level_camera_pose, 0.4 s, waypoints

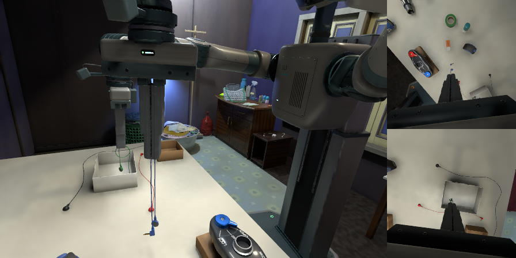R -199 253 566, -3 100 -2, -36 1 93, 1. L -60 151 319, 0 100 0, -100 0 3, 1. Camera 383, 2 33 94, 100 -5 0
R450563392497600498464501593001 L485538330500600500400500503001

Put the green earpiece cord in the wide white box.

R446577405497600498464501593002 L485538330500600500400500503004
